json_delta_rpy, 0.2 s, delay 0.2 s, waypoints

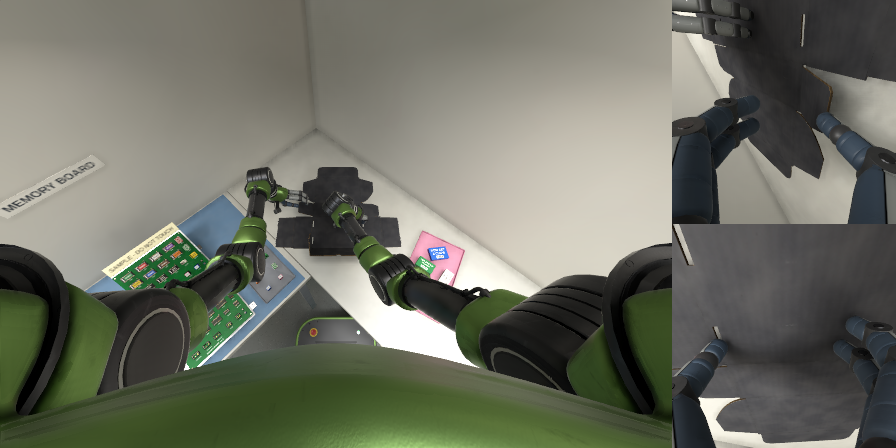R 570 -60 19, 17 4 -98, -8 100 3, 103, tips 0 -62 145, 12 63 146, -12 54 147. L 636 151 79, 10 -72 -68, 10 69 -72, 52, tips 0 39 146, 12 -30 147, -12 -30 147. Base. Head 0 63. Camera 96 3 938, 45 0 -89, 0 -100 0

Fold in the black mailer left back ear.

{"right": {"position": {"x": -1.3, "y": -0.2, "z": -6.0}, "rotation": {"roll": -0.3, "pitch": 0.0, "yaw": 0.6}, "grip": 0.70, "thumb": {"thumb_x": 0.0, "thumb_y": 6.4, "thumb_z": 1.3}, "index": {"index_x": 0.0, "index_y": -2.5, "index_z": 1.2}, "middle": {"middle_x": 0.0, "middle_y": -0.3, "middle_z": 0.0}}, "left": {"position": {"x": 0.3, "y": -69.9, "z": 17.2}, "rotation": {"roll": -0.7, "pitch": 0.3, "yaw": -0.3}, "grip": 0.24, "thumb": {"thumb_x": 0.0, "thumb_y": -14.9, "thumb_z": -2.4}, "index": {"index_x": 0.0, "index_y": 9.1, "index_z": -1.7}, "middle": {"middle_x": 0.0, "middle_y": 9.6, "middle_z": -1.7}}, "base": {"forward": -0.2, "left": 0.0, "turn_left": 0.0}, "head": {"pan": 0.2, "tilt": 0.0}}
